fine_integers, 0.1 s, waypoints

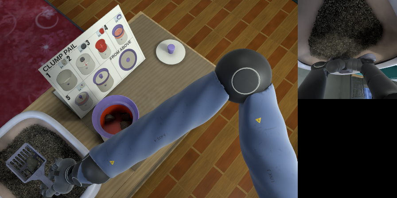R 777 149 148, 46 45 -77, -70 71 0, 0, tips 0 -3 165, 15 -26 117, -15 32 178. Base. Camera 444 -28 1173, 30 -26 -92, -65 -76 0
77705,14926,14791,-9423,22909,3398,0,0,-337,16516,1517,-2641,11657,-1517,3164,17798,0,0,0

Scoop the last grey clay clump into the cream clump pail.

77700,14812,14840,-9427,22897,3379,0,0,278,16197,1517,-2650,11638,-1517,1549,17310,8,51,2
